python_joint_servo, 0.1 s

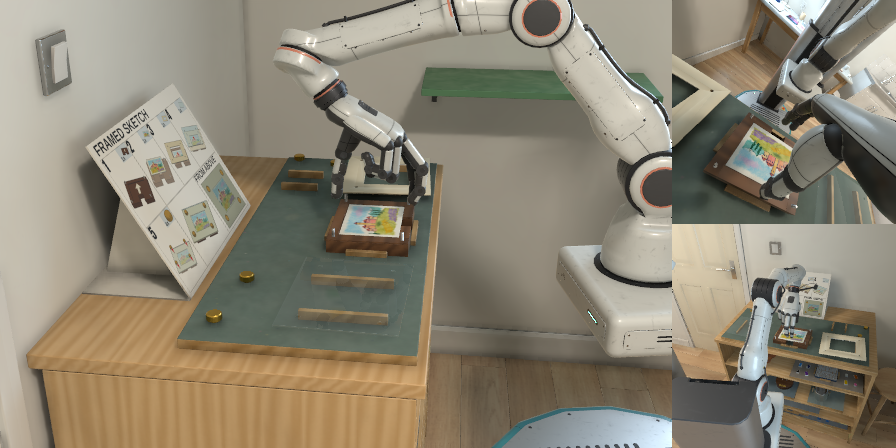R joints 12 33 74 -56 142 123, 541 -127 104, 0 1 -100, -98 20 0, 124, tips 21 -6 177, 34 139 178, 9 139 178, -14 57 93, -30 55 84. Torso joints 380. Base. Camera 709 1332 664, -6 -92 -39, -100 7 -1
arm.servo_j([0.216, 0.570, 1.292, -0.975, 2.484, 2.153])
arm.gripper.move(0.124)
arm.move_thumb(0.021, -0.006, 0.177)
arm.move_index(0.034, 0.139, 0.178)
arm.move_middle(0.009, 0.139, 0.178)
arm.move_ring(-0.014, 0.057, 0.093)
arm.move_little(-0.030, 0.055, 0.084)
torso.move(0.380)
base.move(0.000, 0.000, 0.000)

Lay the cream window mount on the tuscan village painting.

arm.gripper.move(0.130)
arm.move_thumb(0.021, -0.013, 0.175)
arm.move_index(0.033, 0.148, 0.175)
arm.move_middle(0.009, 0.144, 0.176)
arm.move_ring(-0.014, 0.057, 0.097)
arm.move_little(-0.030, 0.055, 0.085)
